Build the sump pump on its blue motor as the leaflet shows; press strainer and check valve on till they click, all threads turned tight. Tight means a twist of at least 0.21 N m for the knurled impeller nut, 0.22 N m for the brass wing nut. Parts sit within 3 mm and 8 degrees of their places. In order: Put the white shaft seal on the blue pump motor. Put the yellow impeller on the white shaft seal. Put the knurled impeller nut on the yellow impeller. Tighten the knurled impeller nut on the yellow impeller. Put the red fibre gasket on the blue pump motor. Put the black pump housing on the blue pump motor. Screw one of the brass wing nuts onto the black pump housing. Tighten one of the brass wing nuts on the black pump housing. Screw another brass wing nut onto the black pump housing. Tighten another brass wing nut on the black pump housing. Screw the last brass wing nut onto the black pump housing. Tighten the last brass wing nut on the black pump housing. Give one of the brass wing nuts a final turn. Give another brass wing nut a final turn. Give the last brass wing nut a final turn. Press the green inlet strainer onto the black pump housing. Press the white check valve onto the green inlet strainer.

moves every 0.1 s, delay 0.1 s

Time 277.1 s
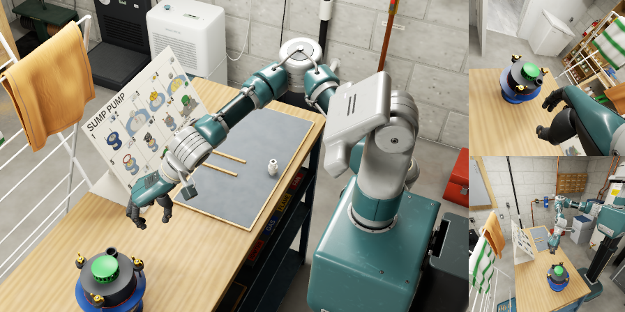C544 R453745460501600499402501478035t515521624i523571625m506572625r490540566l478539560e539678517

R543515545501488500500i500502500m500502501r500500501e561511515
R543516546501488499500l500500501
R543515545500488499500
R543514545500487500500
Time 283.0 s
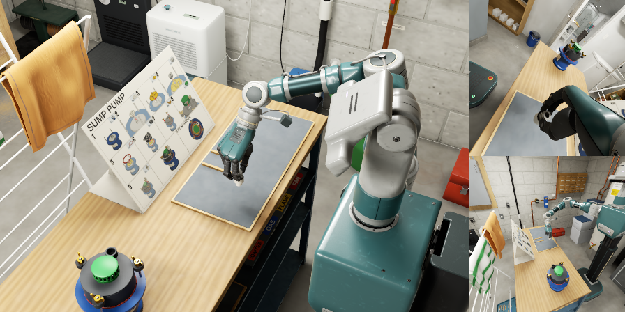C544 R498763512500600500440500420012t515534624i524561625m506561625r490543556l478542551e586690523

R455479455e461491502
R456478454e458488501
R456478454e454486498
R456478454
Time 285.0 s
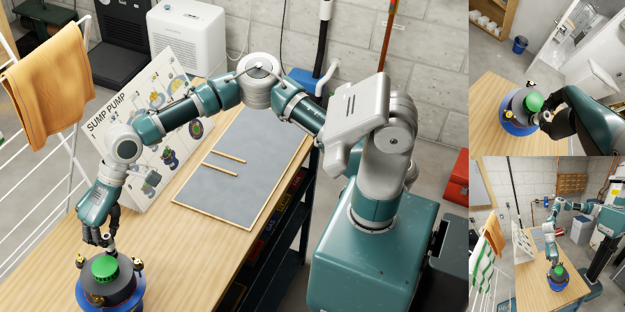C544 R428739442500600500439500420012t515534624i524561625m506561625r490543556l478542551e512676498

hold
R501500499
R501501499499500500500t500514495i499492497m500494497
R501503499498500500500
R501505500498500501500
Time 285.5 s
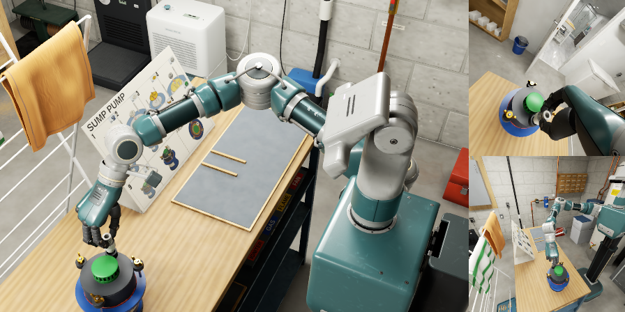C544 R428740442500600499439499420012t515534624i524561625m506561625r490543556l478542551e512676498

R501506500
R501507499499500500500
R501508498
R501508498
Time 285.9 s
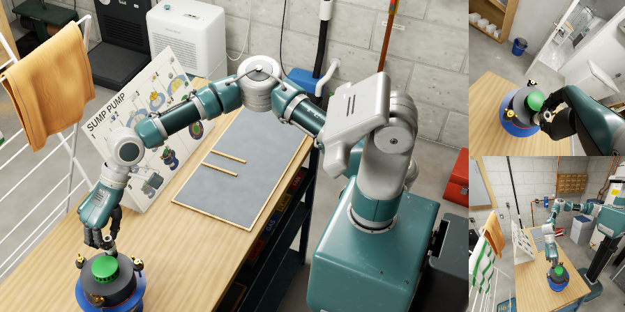C544 R428742442499600497439497420011t514534623i524560625m506561625r490543556l478542551e513679499

R501510499
R501512499t503514496
R501512499
R501514499
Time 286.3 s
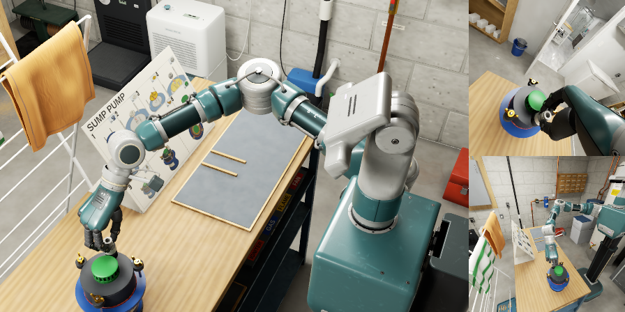C544 R428744442499600497439496421011t514534623i524560624m506561624r490543556l478542551e513681499

R501516500
R501517499
R501515499t502515495i499495498
hold
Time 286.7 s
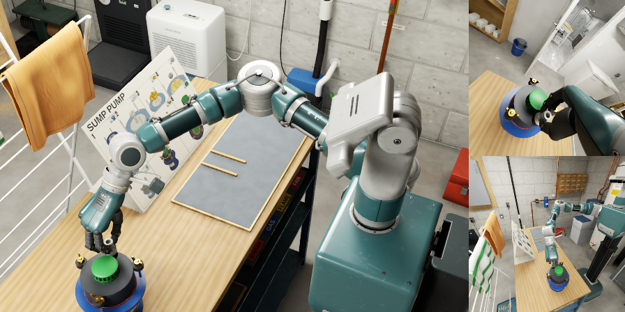C544 R428745442498600496439496421011t514533624i524560624m506560623r490543556l478542551e512682499

R501516500
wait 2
R501514500
R501512500
R501509500e500500500
R501505499
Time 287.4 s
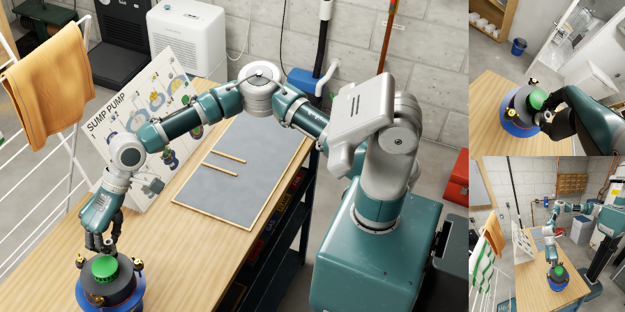C544 R428745442498600497439496421012t514533623i524560624m506560623r490543556l478542551e512682499

R501501499
R501498499
R501497499
R501496499
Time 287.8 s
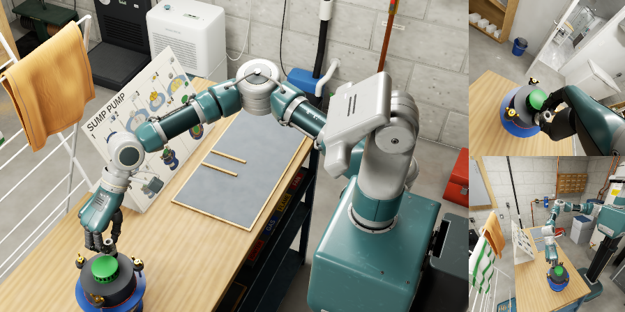C544 R428745442500600497440497420012t514534623i524560624m506561624r490543556l478542551e512681499

hold
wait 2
Rt501507498i499497499m500496499
Rt500499500i500499500m500499500
Ri500501500m500501500
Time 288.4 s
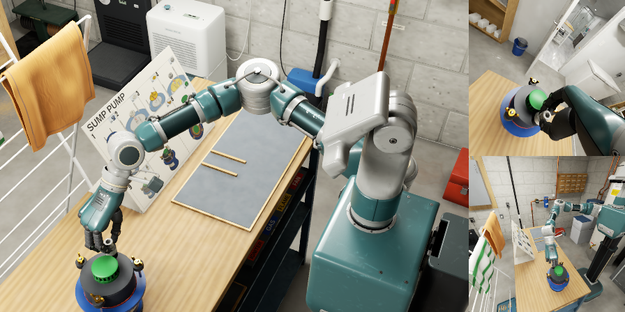C544 R428745442500600497440497420012t514534623i524561624m506561625r490543556l478542551e513680499

Rt500499500i500502500m500502500
Rt500499500i500502500
Rt500497500i500503500m500503500
R501500498t500493500i500506500m500506500r500498504l500499503
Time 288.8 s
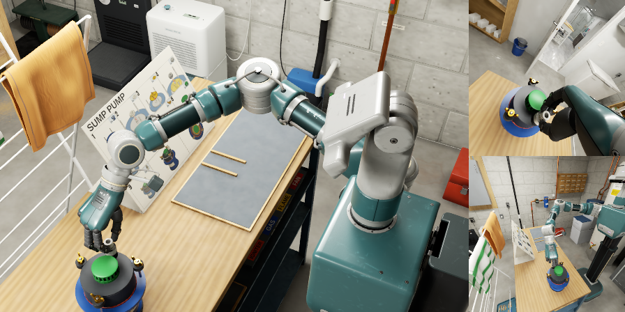C544 R428744442499600497439497420016t514532624i524563625m507563625r490543556l478542551e513680499

Rt500493500r500499503
Ri500504500m500504500r500498507l501498506
Rr500500504l500499503
R501498499t501499501i499501501r500500504l500500503
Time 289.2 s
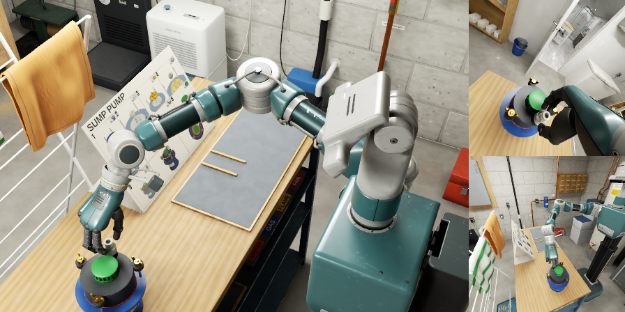C544 R428744442500600497439497420029t514525624i524569625m507569625r490541560l478540554e513680499

R501494499r500500502l500500502
R503486498r500500502
R506478498
R513470498t500495500i500505500m500505501r500499501l501500501e510480505
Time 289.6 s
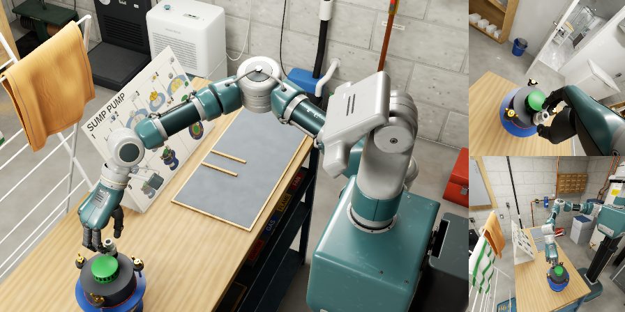C544 R429742442500600497440497420031t515524625i523570626m507570625r490541564l478540558e513679500

R522464498501500500500t500491500i500509500m500509501r500499501
R530463497502500500500m500508500r500499501
R534466497502500499500t500495500l500499501
R530473498502500499500
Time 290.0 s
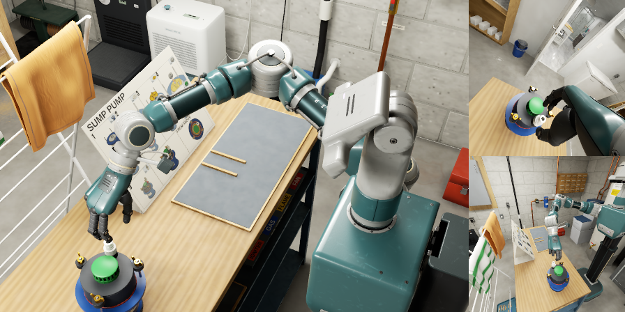C544 R438727442499600499439498420047t515516625i523578626m507578625r490540566l479540559e522667504

R521481498
R512490498
R505496498
hold
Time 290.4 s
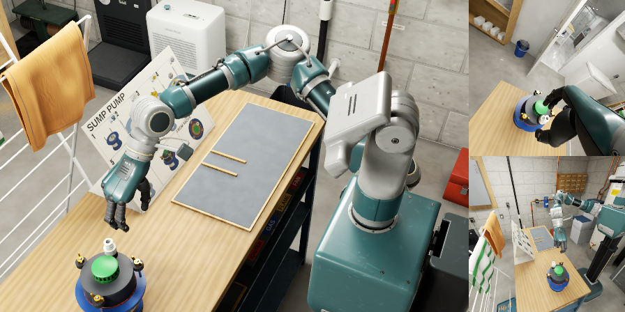C544 R446720442500600500439500420049t515515625i523579626m507579625r490540566l479539560e526664506

hold
hold
hold
hold
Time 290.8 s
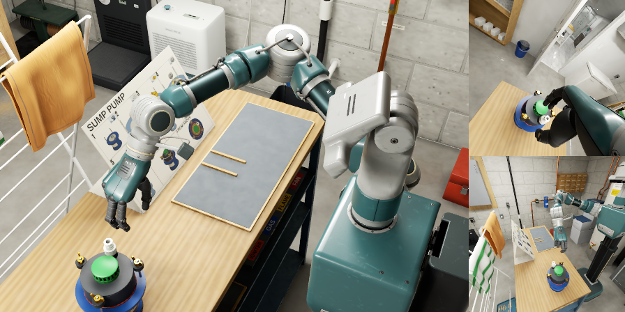C544 R446720442500600500440500420049t515515625i523579626m507579625r490540566l479539560e526664506

hold
hold
hold
hold
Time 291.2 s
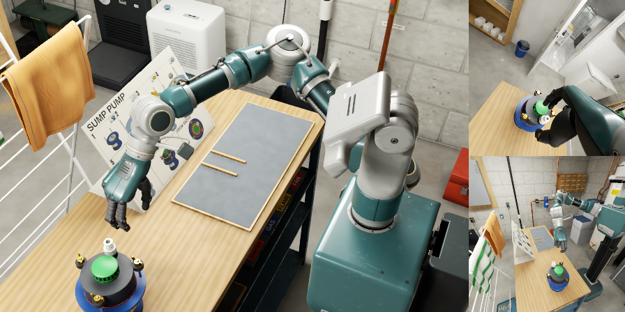C544 R446720442500600500440500420049t515515625i523579626m507579625r490540566l479539560e526664506

done
